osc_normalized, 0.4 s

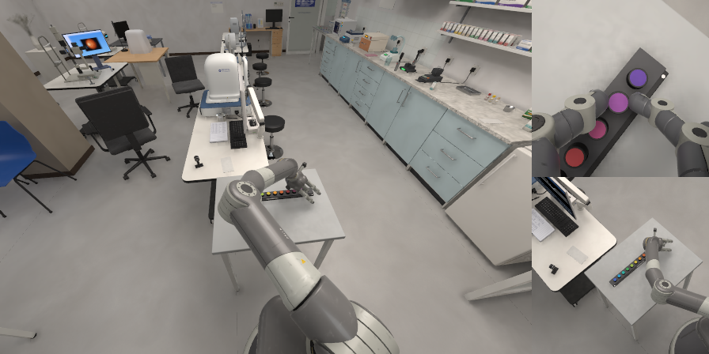R 771 19 56, 35 -37 -86, -67 -74 4, 20, tips 0 -24 175, 30 100 173, 0 18 178, -30 100 174. Camera 21 163 898, 70 5 -72, 8 -100 0

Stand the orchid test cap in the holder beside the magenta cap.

[-0.004, 0.006, -0.013, 0.000, 0.000, 0.000, 0.93, 0.000, 0.000, 0.000, 0.000, 0.000, 0.000, 0.000, 0.000, 0.000, 0.000, 0.000, 0.000]
